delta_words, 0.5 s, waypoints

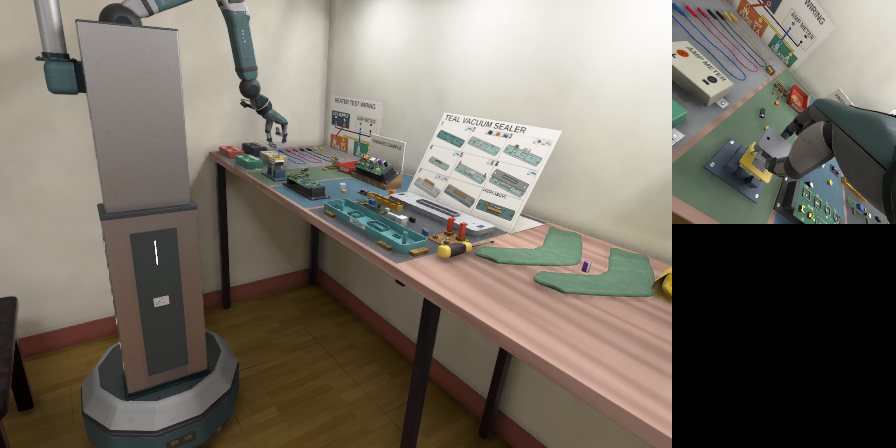R -215 289 1610, 3 100 0, 83 -2 56, 20, tips 15 22 124, 15 69 125, 7 45 63. Base. Camera 428, 2 36 93, 100 -6 0

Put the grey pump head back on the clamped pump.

R down 10 near 6 tipnear 1 tipleft 1 close 15t501510498i501490498m500500500 B500500500
